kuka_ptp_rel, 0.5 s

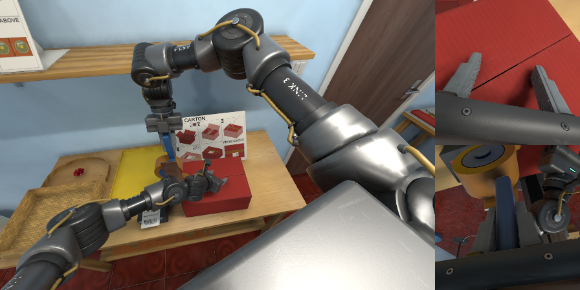R joints 106 4 -117 71 -72 43 -4, 540 -68 381, -31 13 -94, -34 -94 -2, 22. L joints 55 -5 -98 77 -17 -34 -106, 474 -229 160, 36 -65 -66, -87 -49 0, 65. Torso joints 929. Base. Head -28 48. Camera 117 -38 823, 59 -31 -74, -47 -88 0

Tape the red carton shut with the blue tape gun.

R: PTP_REL {A1 -0.49, A2 4.45, A3 1.29, A4 4.82, A5 0.72, A6 -2.48, A7 0.59}
R: GRIP(0.4)
L: PTP_REL {A1 0.01, A2 -0.15, A3 0.03, A4 -0.36, A5 -0.09, A6 0.21, A7 0.00}
